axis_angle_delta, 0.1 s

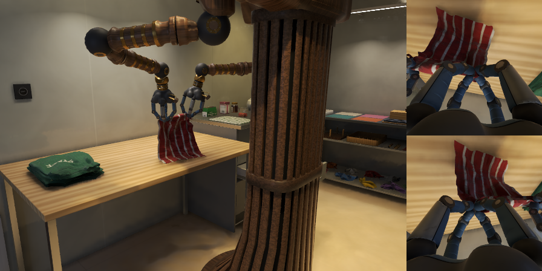R 611 -108 1050, 19 21 -96, 67 69 28, 8, tips 0 -14 173, 12 0 173, 0 14 173, -11 -1 171. L 609 80 1049, 20 -20 -96, -68 67 -28, 10, tips 0 16 174, 13 1 172, 1 -14 173, -13 1 173. Base. Camera -684 1067 1319, 69 -69 -22, -71 -71 0

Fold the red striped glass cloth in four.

right position: 0.8 0.2 1.9; rotation: 0.08 -1.00 0.00 2.0; gripper: 0.0; thumb: 0.0 2.0 -1.4; index: -2.8 0.0 -2.3; middle: -0.1 -3.1 -2.3; ring: 2.7 0.1 -2.0
left position: 0.8 0.3 1.9; rotation: -0.16 -0.95 0.25 2.0; gripper: 0.0; thumb: 0.0 -2.1 -1.4; index: -2.9 -0.2 -2.2; middle: -0.1 3.0 -2.3; ring: 3.0 -0.1 -2.3
base: 0.0 0.0 0.0
